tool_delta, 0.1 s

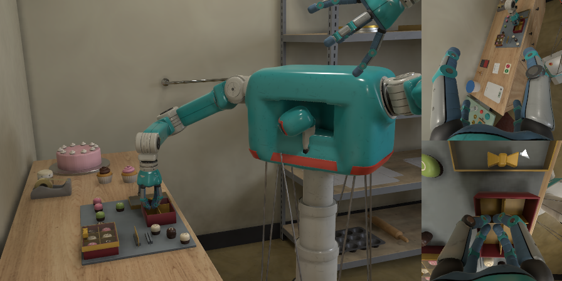R -220 552 1422, -3 100 2, 88 3 -48, 12, tips 0 -12 123, 12 0 123, 0 13 122, -13 0 123. L 236 22 878, -75 58 32, 39 -1 92, 126, tips 0 73 123, 73 0 123, 0 -73 123, -73 0 123. Base. Camera 601, -1 23 97, 100 3 0

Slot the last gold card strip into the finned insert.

R500499495500500500501t500500500i500500500m500501500r500500500 L500500500 B500500500
